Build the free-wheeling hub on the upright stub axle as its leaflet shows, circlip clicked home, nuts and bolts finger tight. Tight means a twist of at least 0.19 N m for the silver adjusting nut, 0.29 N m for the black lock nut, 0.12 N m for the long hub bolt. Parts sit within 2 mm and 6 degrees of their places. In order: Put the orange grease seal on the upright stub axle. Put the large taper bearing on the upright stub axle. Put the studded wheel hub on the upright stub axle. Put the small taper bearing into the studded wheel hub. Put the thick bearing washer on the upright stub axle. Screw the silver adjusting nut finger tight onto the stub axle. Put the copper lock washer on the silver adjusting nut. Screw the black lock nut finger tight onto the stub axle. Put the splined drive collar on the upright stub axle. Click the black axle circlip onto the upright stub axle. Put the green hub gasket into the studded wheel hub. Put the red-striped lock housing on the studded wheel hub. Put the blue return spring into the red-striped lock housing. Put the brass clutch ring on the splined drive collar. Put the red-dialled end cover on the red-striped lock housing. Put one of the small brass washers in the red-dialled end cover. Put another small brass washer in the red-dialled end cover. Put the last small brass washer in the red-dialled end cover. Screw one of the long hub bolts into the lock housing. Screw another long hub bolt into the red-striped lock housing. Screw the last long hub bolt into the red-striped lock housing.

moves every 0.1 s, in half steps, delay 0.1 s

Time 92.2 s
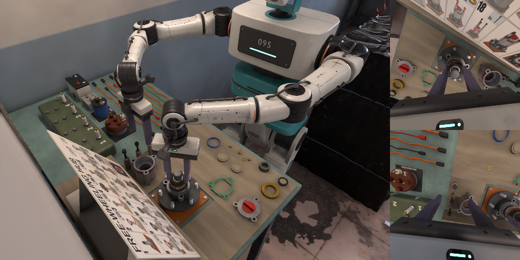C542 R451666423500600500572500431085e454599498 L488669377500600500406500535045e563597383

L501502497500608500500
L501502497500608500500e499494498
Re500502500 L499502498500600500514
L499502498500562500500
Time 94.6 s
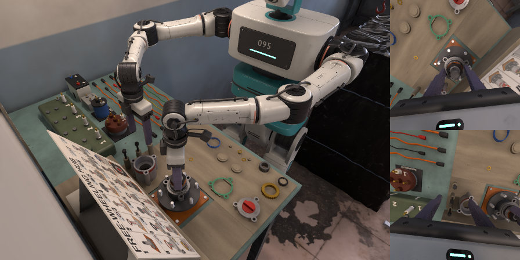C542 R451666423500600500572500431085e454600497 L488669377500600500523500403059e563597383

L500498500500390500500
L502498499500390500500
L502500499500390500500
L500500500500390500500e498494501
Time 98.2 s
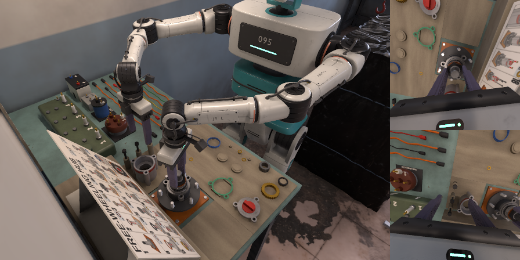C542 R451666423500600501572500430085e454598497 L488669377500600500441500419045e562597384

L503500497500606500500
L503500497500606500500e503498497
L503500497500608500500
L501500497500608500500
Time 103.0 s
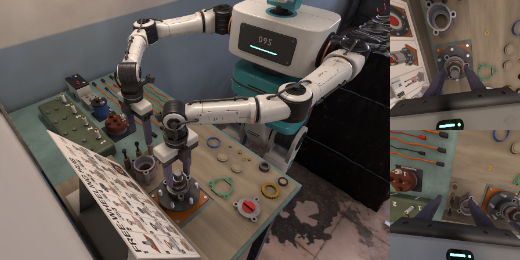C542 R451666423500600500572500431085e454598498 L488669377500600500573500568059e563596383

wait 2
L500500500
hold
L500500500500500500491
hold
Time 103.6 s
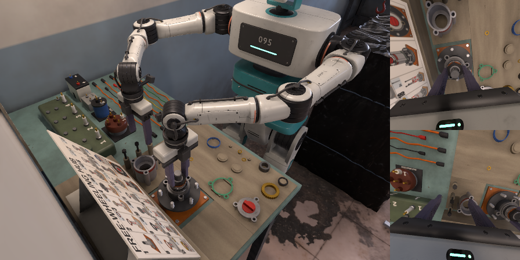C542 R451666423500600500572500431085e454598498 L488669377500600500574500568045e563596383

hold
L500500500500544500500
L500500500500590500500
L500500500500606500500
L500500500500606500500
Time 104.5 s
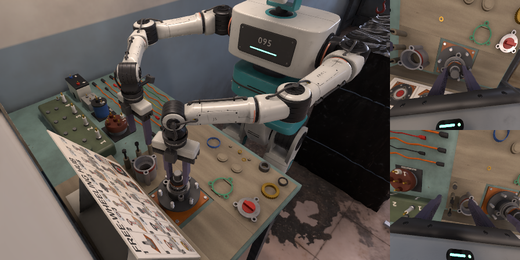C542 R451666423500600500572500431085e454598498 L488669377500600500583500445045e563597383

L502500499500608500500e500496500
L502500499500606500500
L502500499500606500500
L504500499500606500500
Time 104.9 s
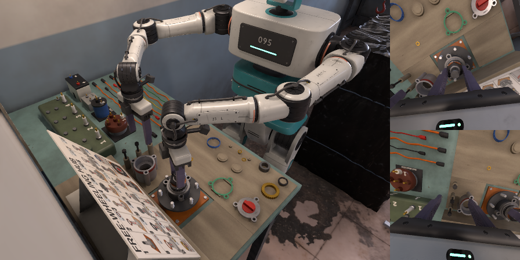C542 R451666423500600500572500430085e454598498 L488669377500600500518500402045e562596384

L504500499500608500500
L504500499500608500500e503496497
L504500499500606500500
L503500497500606500500
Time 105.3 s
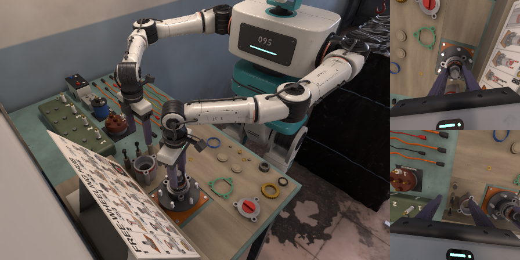C542 R451666423500600500572500431085e454598498 L488669377500600500441500419045e562596384

L503500497500606500500
L503500497500606500500e503496497
L503500497500606500500
L503500497500608500500
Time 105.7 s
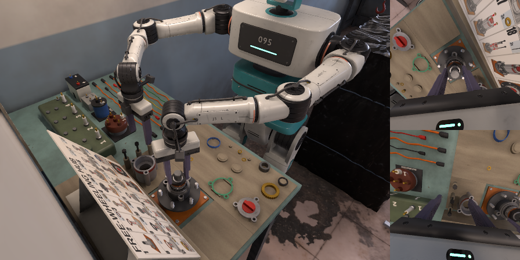C542 R451666423500600500572500431085e454598498 L488669377500600500403500476045e562596384

L501500497500608500500
L501500497500606500500
L501500497500606500500e504494499
L501500497500606500500
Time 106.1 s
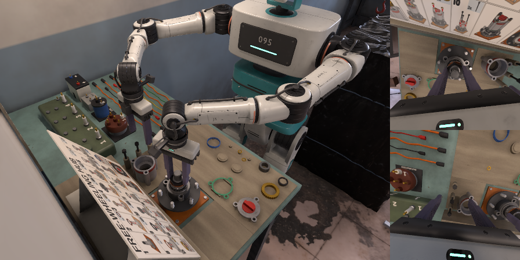C542 R451666423500600500572500431085e454597498 L488669377500600500422500562045e563596383

L501500497500606500500
L501500497500600500514
L499500498500562500500
L499500498500522500500
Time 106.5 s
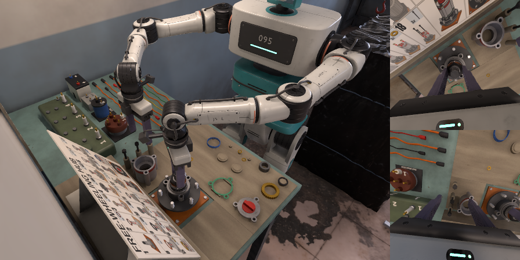C542 R451666423500600500572500431085e454597497 L488669377500600500476500597045e563597383

hold
hold
hold
L501500502500492500500
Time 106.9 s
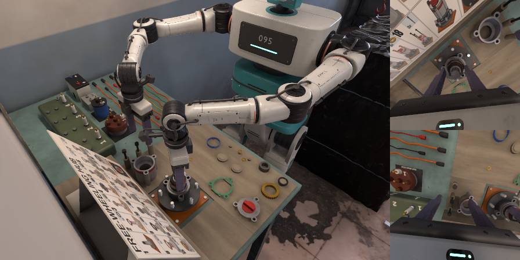C542 R451666423500600500572500431085e454597497 L488669377500600500478500598059e563597383

L501500502500454500500
L500500500500412500500e502496499
L500500500500392500500
L500500500500390500500
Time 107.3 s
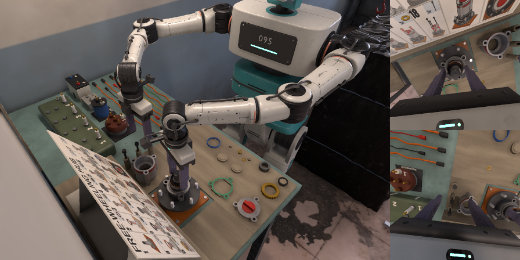C542 R451666423500600500572500431085e454597497 L488669377500600500430500572059e563596383

L500500500500390500500e500498500
L500500500500390500500
L500498500500390500500
L500500500500390500500e500498500
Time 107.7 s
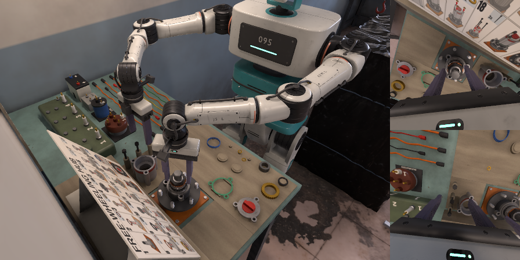C542 R451666423500600500572500431085e454598498 L488669377500600500400500497059e563597383

L500500500500390500500
L500500500500388500500
L500500500500388500500
L500500500500390500500e498496501
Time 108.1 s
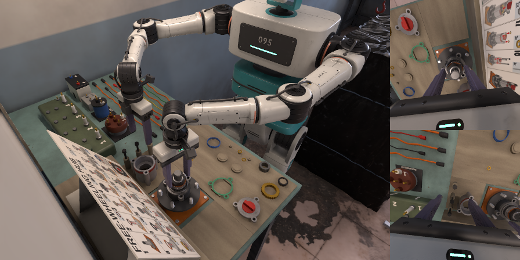C542 R451666423500600500572500431085e454598498 L488669377500600500436500423059e563597383

L500500500500390500500
L500500500500390500500
L501500502502390499500
L500500500500390500500e496496501
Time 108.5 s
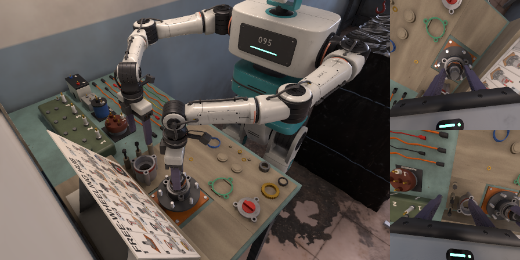C542 R451666423500600500572500431085e454598498 L488669377500600500513500401059e563597383

L500500500500390500500
L500500500500390500500
L500500500500390500500
L500500500500396500500e503498501
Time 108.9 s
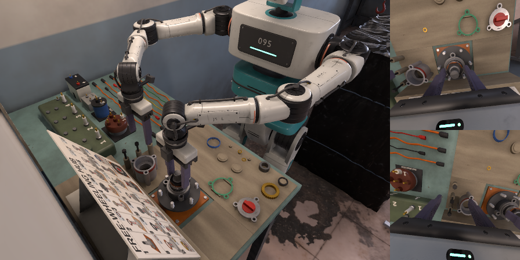C542 R451666423500600500572500431085e454598498 L488669377500600500582500443059e563597383

L500500500500434500500
L500502500500474500500
hold
hold
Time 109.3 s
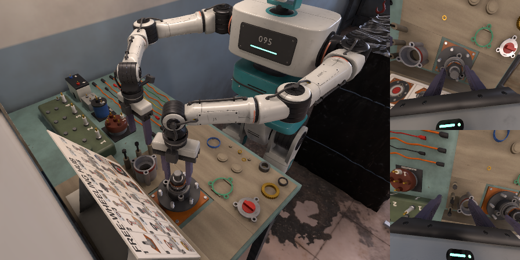C542 R451666423500600500572500431085e454598497 L488669377500600500596500471059e562597384

L500498500500500500478
hold
hold
hold
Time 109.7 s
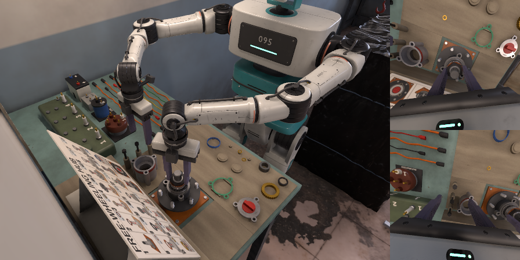C542 R451666423500600500572500431085e454598498 L488669377500600500596500471045e562597384

L502500499500508500500
L502500499500544500500
L502500499500584500491
L502500499500604500500
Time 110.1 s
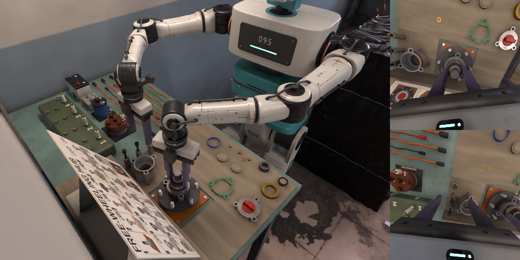C542 R451666423500600500572500431085e454598498 L488669377500600500581500442045e563597384

L502500499500606500500e501496497
L502500499500606500500
L502500499500606500500
L502500499500606500500
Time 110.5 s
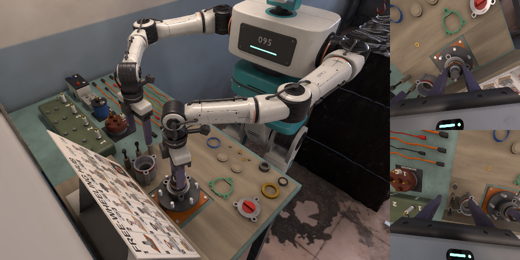C542 R451666423500600500572500431085e454598498 L488669377500600500525500403045e563597383

L502500499500608500500e497496499
L502500499500608500500
L504500499500606500500
L503500497500606500500
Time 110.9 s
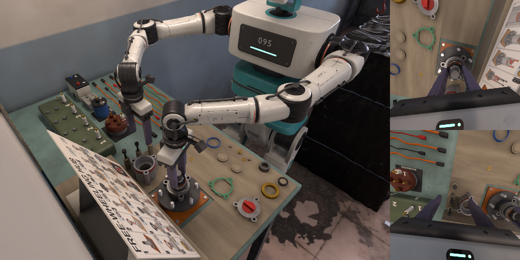C542 R451666423500600500572500431085e454598498 L488669377500600500440500420045e563597383

L501500497500606500500e496496501
L501500497500606500500
L501500497500606500500
L501500497500606500500
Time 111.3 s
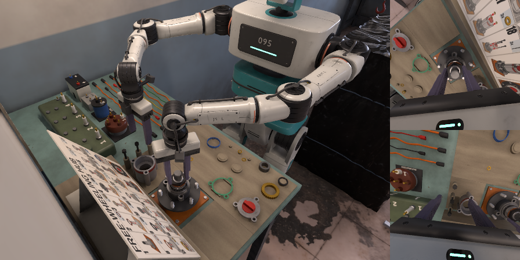C542 R451666423500600500572500431085e454598498 L488669377500600500401500487045e563597383

L501500497500602500500
L501500497500580500500e498494501
L501500497500556500500
L501500497498546501500
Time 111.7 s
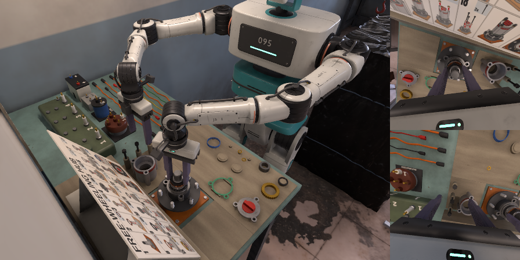C542 R451666423500600500572500431085e454598498 L488669377500600501411500545045e563596383

L501500497498544501500
L501500497500544500500
L501500497500544500500
L501500497500530500500
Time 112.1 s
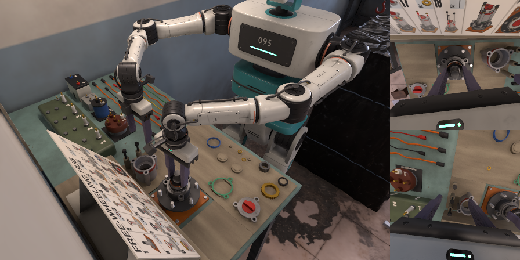C542 R451666423500600500572500431085e454598498 L488669377500600500428500569045e563597383

hold
hold
L502500499498516501500
L502500499498528501500
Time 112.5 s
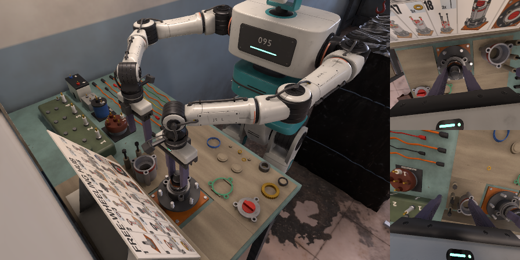C542 R451666423500600500572500431085e454598498 L488669377499600500432499573046e563597383

L502500499499534498500
L502500499499532498500
L502500499499524498500
hold
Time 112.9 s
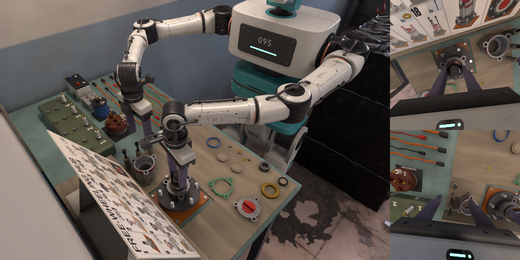C542 R451666423500600500572500431085e454598498 L488669377500600500445500584046e563597384

hold
L502500499498508501514
L502500499498508501513
hold
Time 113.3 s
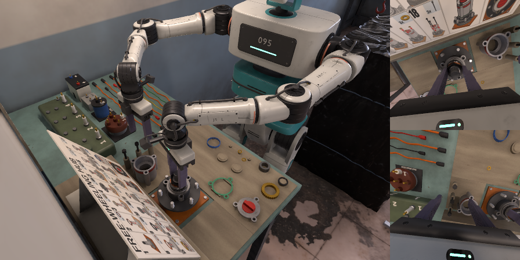C542 R451666423500600500572500431085e454598498 L488669377500600500446500584046e563597383

hold
hold
L500500500500504500500
hold
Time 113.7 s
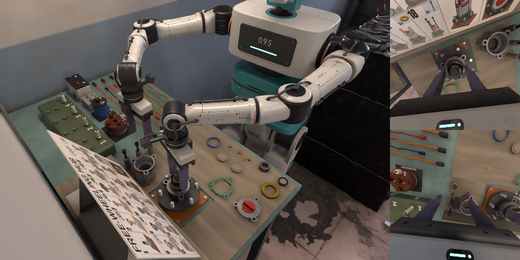C542 R451666423500600500572500431085e454598497 L488670377500600500448500586059e563597383

hold
L500500500
hold
R501498497 L500496500
R503490484 L500478500
R507482466 L500458500500498500500
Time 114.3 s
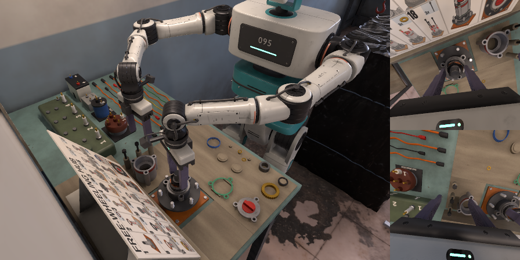C542 R452665422500600500572500430085e454598497 L488669377500600500449500586059e563597383

R515500440 L504440501500492500500e506462492
R518524424 L515434506500484500500
R516536435 L541456516500464500500
R511538452498500501500 L570484527502446499491
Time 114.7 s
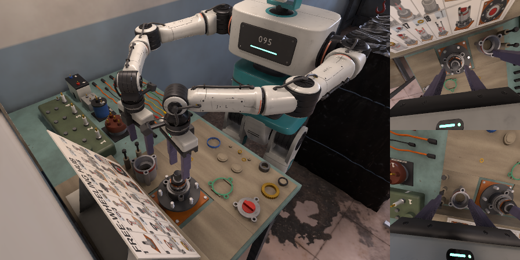C542 R455668408500600501572501431085e459599482 L492656379500600499437500577059e568589378

R506536468 L588500535502436499500
R503530484 L596512539502430499500e579498446
R502518493 L601524542501426497500
L603528541501424497500
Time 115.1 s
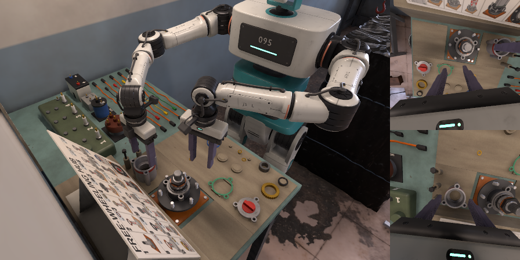C542 R456674403500600500572500430085e462602478 L512658387499600499407499536050e585589366

R500502500 L601532542501424497500
L600534540503424497500
L598536540503424497500
L598540540501424497500
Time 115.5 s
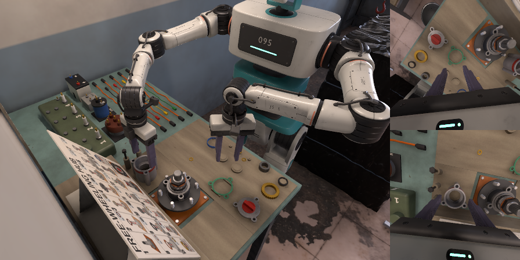C542 R456674403500600500572500430085e461602478 L534665396499600499402499480050e600593360

L598542539502424499500e561520488
L596544539502424499500e558520491
L593546538501430497500
L589550537501442497500
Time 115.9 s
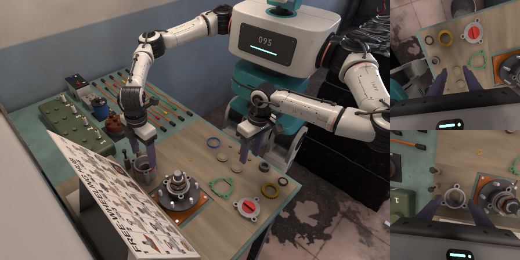C542 R456675403500600500572500430085e461602478 L554674404499600499427499431050e613598358

L579550532501462497500
L563548525502484499500
L542542517
L523532511
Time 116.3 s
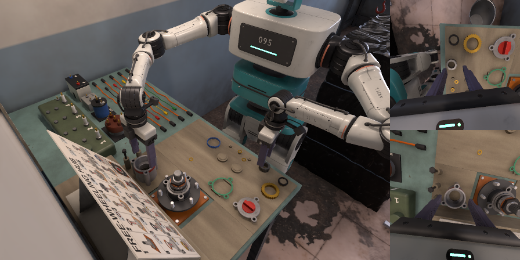C542 R456674403500600500572500430085e461602478 L568684410499600500440500420050e622605359

L510518505
hold
hold
L500500500
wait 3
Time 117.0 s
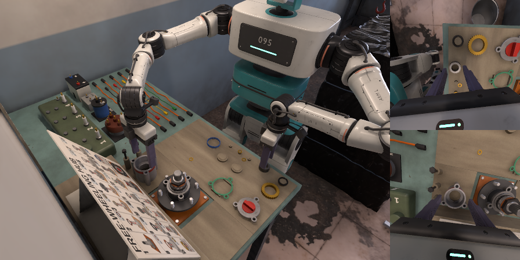C542 R456674403500600500572500430085e461602478 L569687411500600500440500420050e623606359

L499514498
L499528498
L500532500
L500530500
L500524500
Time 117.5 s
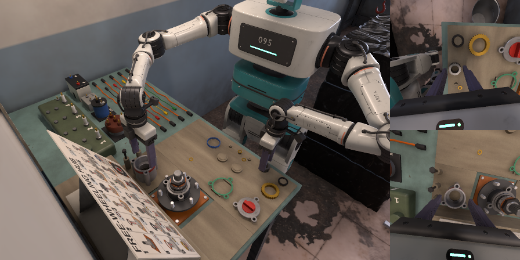C542 R456674403500600500572500430085e461602478 L569692410500600500440500420050e623610360

L499516498
hold
L500502500
L501500502500500500481
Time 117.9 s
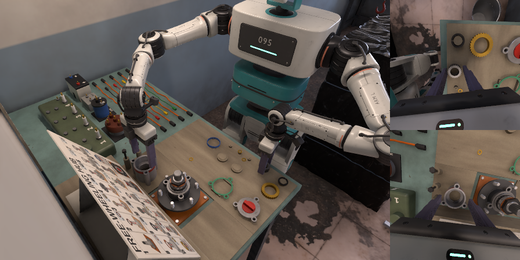C542 R456674403500600500572500430085e461602478 L569695410500600500440500420050e623611360

hold
L500500500
hold
hold
hold
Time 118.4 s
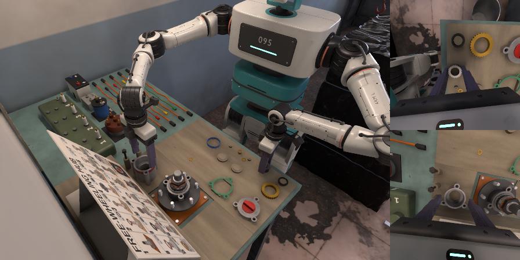C542 R456674403500600500572500430085e461602478 L569695410500600500440500420041e623611360

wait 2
L500488500
L497476499
L487462494e490474495
L471450489500502500500e478464493
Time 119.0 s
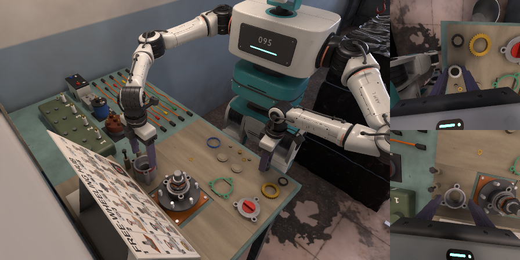C542 R456674403500600500572500430085e461602478 L568691410500600500440500420041e622608359

R500500500 L447442480499504498500
L426440470499504498500
L417442467500504500500
L412446465501504502500
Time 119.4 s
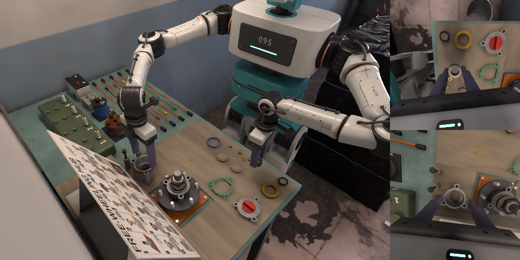C542 R456674403500600500572500430085e461602478 L554678404501600500438501422041e613600358

L409448463499504503500
L409452463498504501500
L409454463498504501500
L407456464499504503500
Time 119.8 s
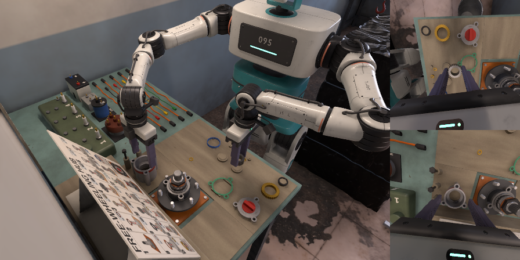C542 R456674403500600500572500430085e461602478 L534667396501600500435501424041e600595360

L407458462501504502500e439474519
L407460462499504503500
L405462463499504503500
L404466461498504501500
